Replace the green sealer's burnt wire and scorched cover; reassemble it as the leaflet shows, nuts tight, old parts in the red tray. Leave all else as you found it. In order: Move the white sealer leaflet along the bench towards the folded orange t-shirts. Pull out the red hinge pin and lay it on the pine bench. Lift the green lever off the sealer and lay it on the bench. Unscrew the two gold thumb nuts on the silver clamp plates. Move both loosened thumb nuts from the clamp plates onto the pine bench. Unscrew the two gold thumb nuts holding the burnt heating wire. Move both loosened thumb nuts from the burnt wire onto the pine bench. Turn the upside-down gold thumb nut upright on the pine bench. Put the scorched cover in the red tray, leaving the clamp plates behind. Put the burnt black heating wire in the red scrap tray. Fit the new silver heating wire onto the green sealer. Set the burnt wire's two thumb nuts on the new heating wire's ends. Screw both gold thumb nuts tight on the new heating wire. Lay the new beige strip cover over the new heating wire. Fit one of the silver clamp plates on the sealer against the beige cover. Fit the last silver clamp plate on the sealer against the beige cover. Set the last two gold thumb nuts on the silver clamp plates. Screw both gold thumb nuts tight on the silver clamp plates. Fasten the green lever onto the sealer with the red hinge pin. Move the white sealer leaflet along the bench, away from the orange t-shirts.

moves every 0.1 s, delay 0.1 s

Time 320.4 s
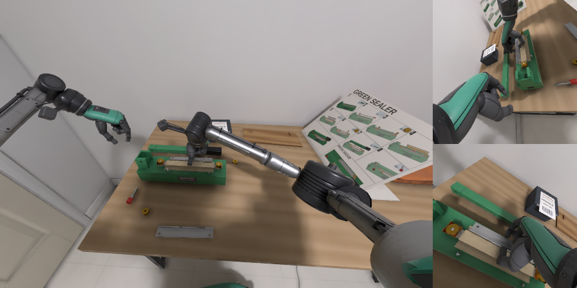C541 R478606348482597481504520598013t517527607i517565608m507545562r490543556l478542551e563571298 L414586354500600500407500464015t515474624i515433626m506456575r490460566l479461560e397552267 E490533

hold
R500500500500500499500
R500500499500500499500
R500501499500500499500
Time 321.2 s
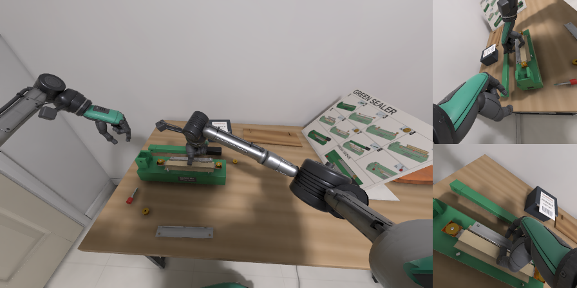C541 R478606349485597480505520598013t517528606i517566609m507545562r490543556l478542551e561571299 L414586354500600500407500464015t515474624i515433626m506456575r490460566l479461560e397552267 E490533

hold
Rt500502500i501496499
Rt500501500i500500501
Rt500499500i500501500
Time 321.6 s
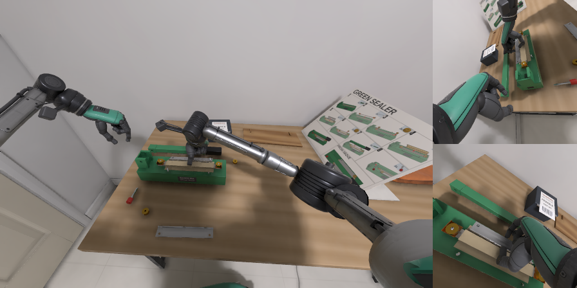C541 R478606349485597480505520598013t517527606i517566609m507545562r490543556l478542551e561571299 L414586354500600500407500464015t515474624i515433626m506456575r490460566l479461560e397552267 E490533

Rt500498500i500502500
Rt500497500i500503499
Rt499496501i499504500
Rt499495501
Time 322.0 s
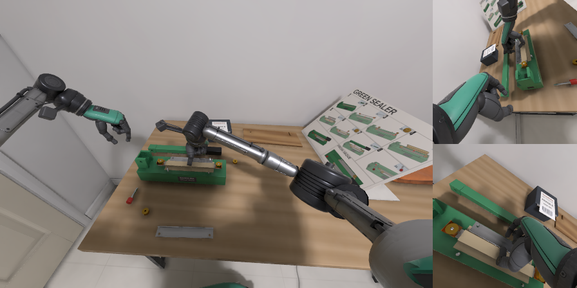C541 R478606349485597480505520598016t517526606i517568608m507545562r490543556l478542551e561571299 L414586354500600500407500464015t515474624i515433626m506456575r490460566l479461560e397552267 E490533

hold
R500497498t500496500
R500492498t500497500
R501489492501500500500t500499500i500501500m500499502r500499502l500499501
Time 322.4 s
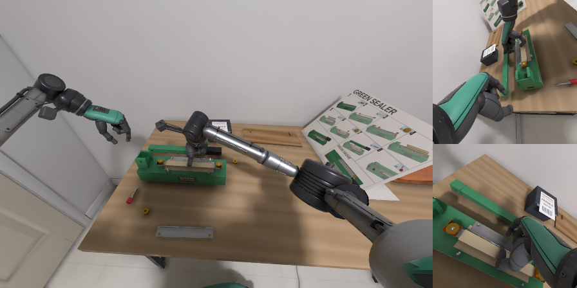C541 R478606348485597480505521598021t517521606i517570609m507545562r490543556l478542551e561571299 L414586354500600500407500464015t515474624i515433626m506456575r490460566l479461560e397552267 E490533

R501491483502500500500t500502500i500501499m500498506r500498504l501498503
R501495471503500499500t500503500i500500499m500498507r500497505l501498506
R501497460504500499500m500499507r500499506l500499504
R501499453505500499500m500500506e510508494
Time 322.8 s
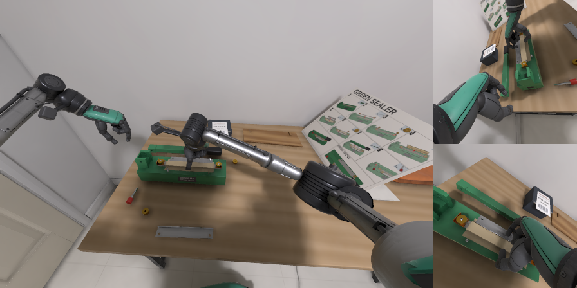C541 R478603340486598484505517598019t517522606i517571608m507543569r490541560l479540555e563572298 L414586354500600500407500464015t515474624i515433626m506456575r490460566l479461560e397552267 E490533

R501503451504500499500r500501503l500500502e508508493
R501508451504500499500r500500502e504510492
R501512452504500498500m500500501r500500502
R501516453504500498500l501500501
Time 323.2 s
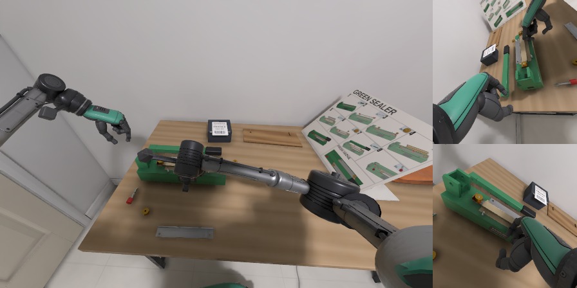C541 R479605320487599491505510599018t517523606i517571608m507543573r490541564l478540558e567576295 L414586354500600500407500464015t515474624i515433626m506456575r490460566l479461560e397552267 E490533

R500516453504500499500r500499501
R501517454504500499500l500500501
R501517454504500499500e495512491
R501515460504500499500l500499501
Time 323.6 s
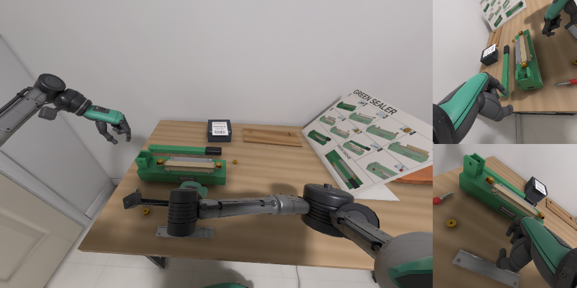C541 R480612301488599497506503600018t517523606i517571608m507543574r490540566l478540559e567582290 L414586354500600500407500464015t515474624i515433626m506456575r490460566l479461560e397552267 E490533

R500511470
R500507481501500499500
R500503491
R500501497
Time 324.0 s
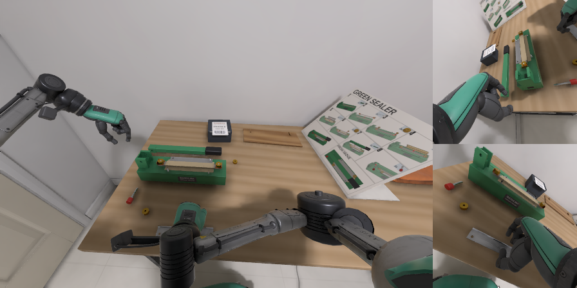C541 R480616290489599501506500600018t517523606i517571608m507543574r490540566l478539560e564586287 L414586354500600500407500464015t515474624i515433626m506456575r490460566l479461560e397552267 E490533

hold
hold
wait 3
R501507499500498500500
R501515499500496500500
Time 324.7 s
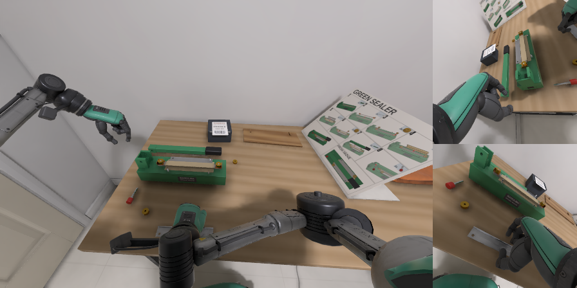C541 R480617290489599501505500600018t517523606i517571608m507543574r490540566l478539560e565586287 L414586354500600500407500464015t515474624i515433626m506456575r490460566l479461560e397552267 E490533

R501516499
R500512500
R500508500
hold
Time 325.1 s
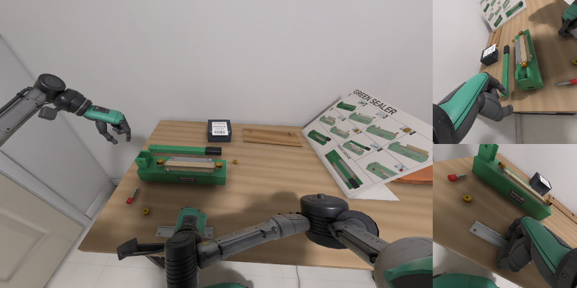C541 R480622289489599500502500600018t517523606i517571608m507543574r490540566l478539560e566587286 L414586354500600500407500464015t515474624i515433626m506456575r490460566l479461560e397552267 E490533

hold
R500500499
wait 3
Rt501505500i501495500
hold
hold
